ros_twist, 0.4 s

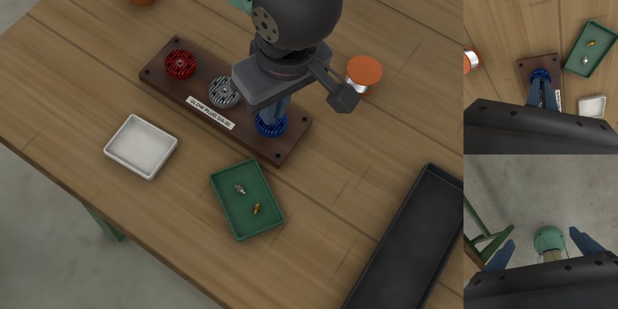R 641 3 237, 0 0 -100, 0 -100 0, 110. L 720 736 54, 0 0 -100, -31 -95 0, 7. Camera 873 446 619, -25 33 -91, 76 65 3

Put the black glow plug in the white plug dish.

right_twist: {linear: {x: 0.002, y: 0.001, z: -0.001}, angular: {x: 0.00, y: 0.00, z: 0.00}}
right_gripper: {position: 0.110}
left_twist: {linear: {x: 0.002, y: 0.001, z: -0.003}, angular: {x: 0.00, y: 0.00, z: -0.08}}
left_gripper: {position: 0.022}
